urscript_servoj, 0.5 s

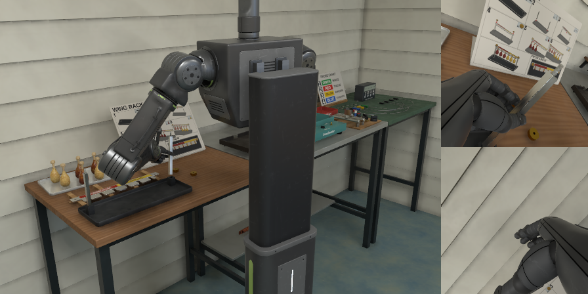R joints 18 20 2 129 -130 54 -97, 525 -140 1348, 35 94 6, 94 -35 -1, 81, tips 13 -10 103, 18 89 104, 3 90 105, -11 90 102, -24 88 86. L joints 5 41 -39 107 42 -20 77, 458 79 990, 10 -91 -40, -96 -19 21, 7, tips 13 -34 105, 18 -53 107, 2 -53 106, -8 -34 55, -18 -33 50. Torso joints 908. Base. Camera -949 749 1534, 80 -51 -32, -55 -84 -2
servoj([0.3171, 0.3463, 0.0409, 2.2570, -2.2749, 0.9352, -1.6981]) # right
rq_move(0) # right
set_thumb([0.013, -0.010, 0.103]) # right
set_index([0.018, 0.089, 0.104]) # right
set_middle([0.003, 0.090, 0.105]) # right
set_ring([-0.011, 0.090, 0.102]) # right
set_little([-0.024, 0.088, 0.086]) # right
servoj([0.0852, 0.7110, -0.6756, 1.8611, 0.7304, -0.3535, 1.3409]) # left
rq_move(234) # left
set_thumb([0.013, -0.034, 0.105]) # left
set_index([0.018, -0.053, 0.107]) # left
set_middle([0.002, -0.053, 0.106]) # left
set_ring([-0.008, -0.034, 0.055]) # left
set_little([-0.018, -0.033, 0.050]) # left
set_torso([0.908])
set_base([0.000, 0.000, 0.0000])

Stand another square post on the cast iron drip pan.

servoj([0.1025, 0.6754, -0.6923, 1.8111, 0.7246, -0.3544, 1.3300]) # left
rq_move(255) # left
set_thumb([0.014, -0.053, 0.096]) # left
set_index([0.018, -0.043, 0.104]) # left
set_middle([0.003, -0.044, 0.103]) # left
set_ring([-0.008, -0.034, 0.056]) # left
